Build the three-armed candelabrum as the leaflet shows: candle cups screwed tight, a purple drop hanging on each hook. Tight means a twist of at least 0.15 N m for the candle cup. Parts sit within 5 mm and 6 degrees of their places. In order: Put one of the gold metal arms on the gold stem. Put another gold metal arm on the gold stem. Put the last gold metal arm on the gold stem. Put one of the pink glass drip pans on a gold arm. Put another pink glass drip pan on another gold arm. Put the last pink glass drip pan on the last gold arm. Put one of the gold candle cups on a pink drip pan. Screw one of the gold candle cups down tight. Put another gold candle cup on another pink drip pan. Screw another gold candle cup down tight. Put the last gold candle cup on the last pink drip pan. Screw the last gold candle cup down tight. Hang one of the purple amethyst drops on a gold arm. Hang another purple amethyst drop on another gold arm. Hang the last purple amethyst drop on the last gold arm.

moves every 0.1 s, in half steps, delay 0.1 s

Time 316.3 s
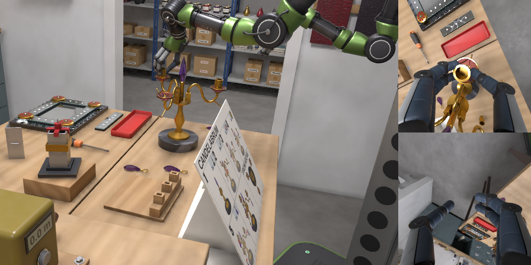C522 R568565663468591525529534411038t500472646i512527646m488527646e669544602 L470581595464593508566520572018t500517644i512482646m488482646e557528539

Lt500486494i500513496m500512496
Lt500501500i500501500m500501500
Lt500501500i500499500m500499500
Lt500502500i500497500m500497500
Lt500502500i500496500m500496500
Lt500505500i500494500m500493500
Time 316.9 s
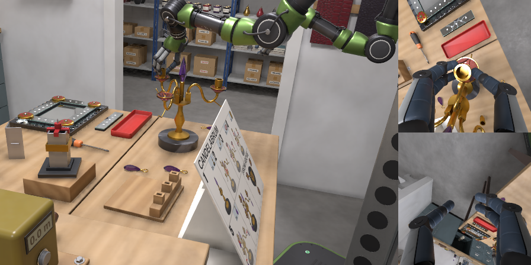C522 R568565663468591525529534411038t500472646i512527646m488527646e669544602 L470581594464593508566520572025t500521644i512479646m488479646e556528539

Lt500507501i500494500
Li500496500m500496501
Lm500498501
hold
hold
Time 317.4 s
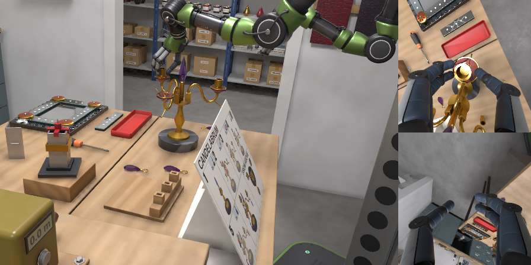C522 R568565663468591525529534411038t500472646i512527646m488527646e669544602 L470581594464593508567520572037t500528645i512473647m488473647e556528539

L503496500
L503492500
L501484499
L501472499
L501458499
L503450500
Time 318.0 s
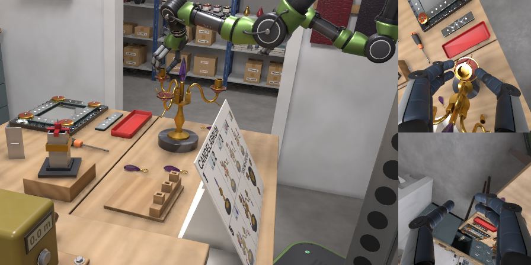C522 R568565663468591525529534411038t500472646i512527646m488527646e669544602 L470577594464593508567520572037t500528645i512473647m488473647e556528539

L503450500
L503462500
L503476500
hold
hold
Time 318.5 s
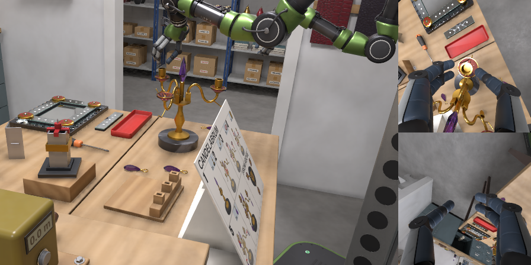C522 R568565663468591525529534411038t500472646i512527646m488527646e669544602 L470570595464593508567520572037t500528645i512473647m488473647e556528539

hold
L530500497501512501500t500502500i500498500m500498500
L561504496504524504500
L601518498505532503500i500498500
L623532502505534503500
L633550510503528500500
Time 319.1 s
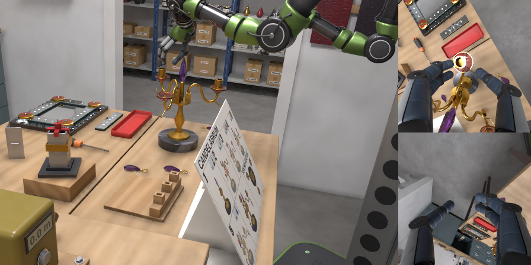C522 R568565663468591525529534411038t500472646i512527646m488527646e669544602 L483572595464592516576520561041t500529645i512471647m488472647e565534535

L631564514501522499500
L626574518500516494500
L622580519500512494500
L622582519500512497500
L622582516499512501500
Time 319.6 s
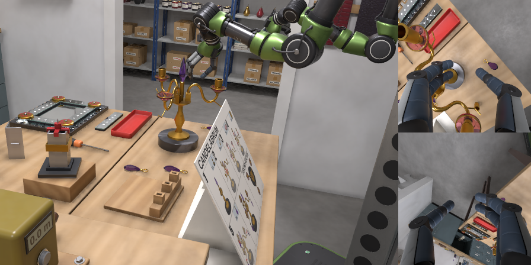C522 R568565663468591525529534411038t500472646i512527646m488527646e669544602 L507586598468592520583518552041t500529645i512471647m488471647e584541529

L625580514500512506500
L627578512499514511500
L630576510500516518500
L627572507502518523500
L610560506502518523500
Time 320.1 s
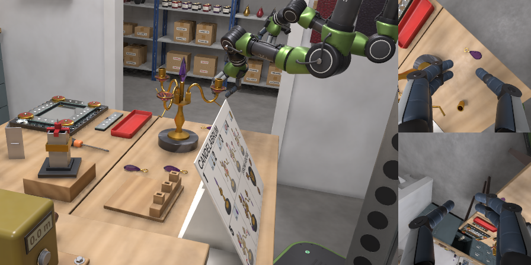C522 R568565663468591525529534411038t500472646i512527646m488527646e669544602 L533603601463590523587525543041t500530645i512471647m488471647e601544518

L586546503500516518500
L552528501
L526514499501506504500
L507504499501502501500
hold
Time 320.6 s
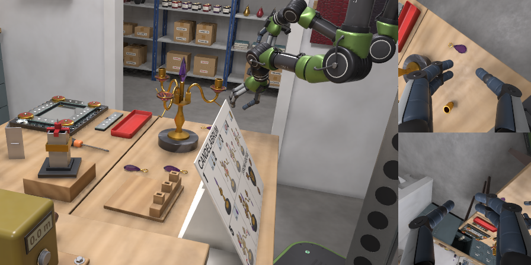C522 R568565663468591525529534411038t500472646i512527646m488527646e668543602 L547610602456586526587534536041t500530645i512471647m488471647e606544511

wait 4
L501500499
hold
hold
hold
B499500501
B490499511
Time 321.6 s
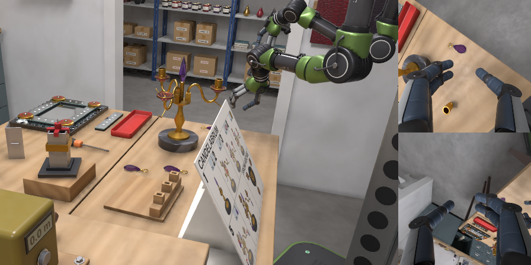C522 R568565663468591525529534411038t500472646i512527646m488527646e669543602 L547611602456586527587534536041t500530645i512471647m488471647e606544511

B476497528
L504498496 B461494545
B454493553
B456493550
B468496537
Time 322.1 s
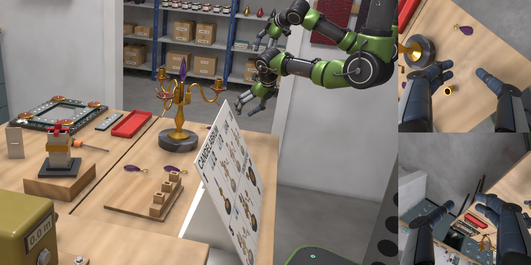C522 R569564639464591520542535416038t500472646i512527646m488527646e677544595 L556610576452586520581534548041t500530645i512471647m488471647e628543495

L494502508 B485498518
hold
hold
hold
hold
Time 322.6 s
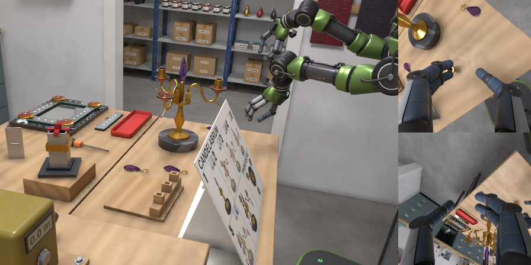C522 R567565636464592519544534417038t500472646i512527646m488527646e677543594 L556611573452586518579533551041t500530645i512471647m488471647e631544493

hold
hold
hold
hold
hold
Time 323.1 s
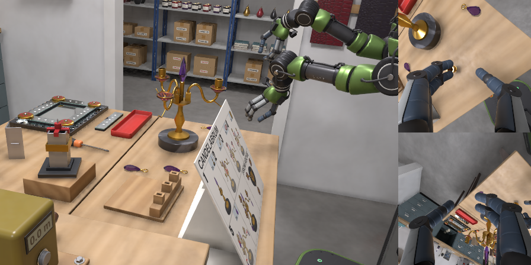C522 R569564635464591519544535417038t500472646i512527646m488527646e677543593 L558610571452586519579534551041t500530645i512471647m488471647e632544493

hold
hold
hold
L485506481502492493500
L461518462505482485500
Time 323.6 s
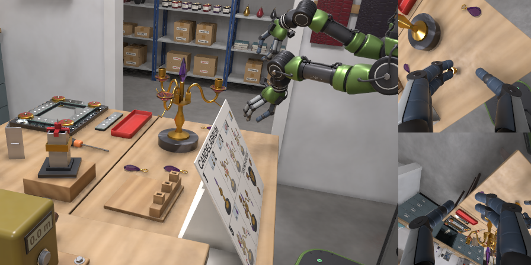C522 R568565635464591519544534417038t500472646i512527646m488527646e677544593 L557611572452586518579534551041t500530645i512471647m488471647e632544493

L431530441507466478500
L417536432506454476500
L432546443502460482500
L460552461502474490500
L487540482
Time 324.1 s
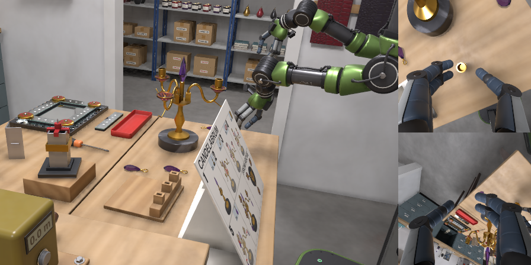C522 R568565635464591519544534417038t500472646i512527646m488527646e677543593 L544618561461592511569520570041t500530645i512471647m488471647e625544498

L499520493500496500500
hold
hold
hold
hold
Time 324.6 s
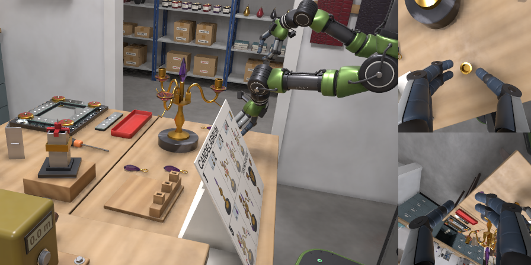C522 R568565635464591519544534417038t500472646i512527646m488527646e677543593 L543622559462592510567520572041t500530645i512471647m488471647e625544499

hold
L500514500
L499530499
L497544500501500499500
L497550500
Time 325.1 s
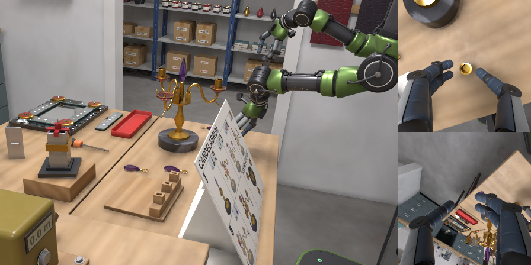C522 R568565635464591519544534417038t500472646i512527646m488527646e677544593 L543625559462592510567520572041t500530645i512471647m488471647e623544500

L499548499
L501542499
L501528499
L503518500
hold
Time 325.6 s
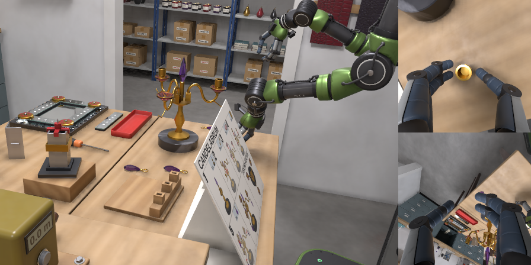C522 R568565635464591519544534417038t500472646i512527646m488527646e677543593 L542634559462592511567519572041t500530645i512471647m488471647e620543501

hold
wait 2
Lt500496500i500505500m500505500
hold
Lt500496500i500505500m500505500
Lt500496500i500505500m500505500
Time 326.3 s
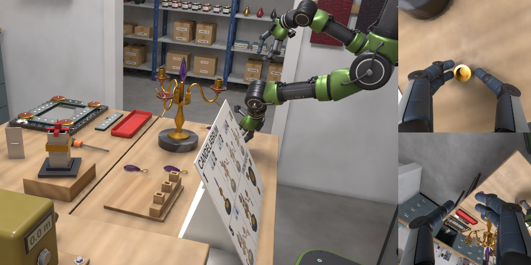C522 R568565635464591519544534417038t500472646i512527646m488527646e677543593 L543635559462592511567519572034t500526645i512475647m488475647e620543501

Lt500496500i500505500m500505500
Lt500496500i500505500m500505500
Lt500496500i500505500m500505500
Lt500496501i500505500m500501500
Lt500496501i500505500
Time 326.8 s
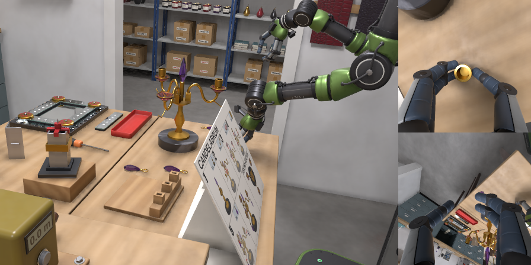C522 R568565635464591519544534417038t500472646i512527646m488527646e677543593 L543635559462592511567519572023t500521645i512482647m488481647e620543501

Lt500499499i500501499m500502499
Lt500497498i500503498m500506498
Lt500495497i500505498m500507498
Li500504499
hold
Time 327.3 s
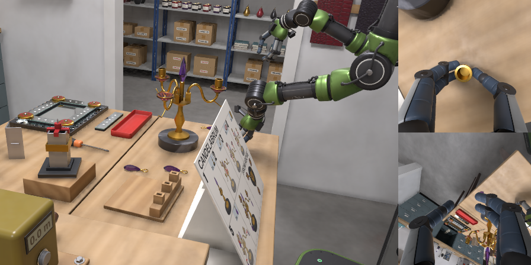C522 R568565635464591519544534417038t500472646i512527646m488527646e677544593 L543635559462592511567519572021t500520645i512483646m488482646e620543501

hold
L500482500i500504499
L497462497500498500500t500494499
L486430491504492499500
L473406482507482496500
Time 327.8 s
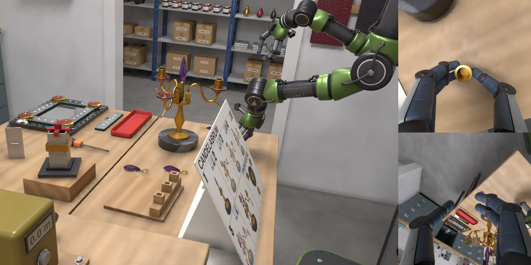C522 R568565635464591519544534417038t500472646i512527646m488527646e677544593 L541628558462592511565518574021t500520645i512483646m488482647e621543500

L448394469513468494500t500493497i500505498m500506498
L425396455518452490500t500492497m500507498
L407402447521440487500
L395406446518432487500
L393406453513428488500
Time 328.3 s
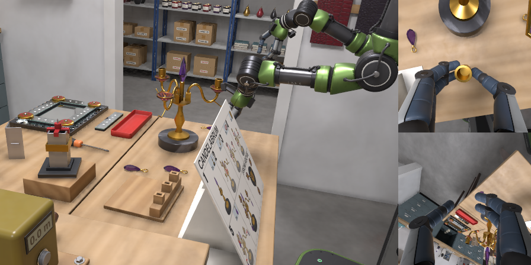C522 R568565635464591519544534417038t500472646i512527646m488527646e677544593 L527609550466594510539505592020t500520645i512483646m488482647e619543500

L394402460507426493500
L397396472501426499500
L402392481497426500500
L403386491493426498500
L404384498490426495500
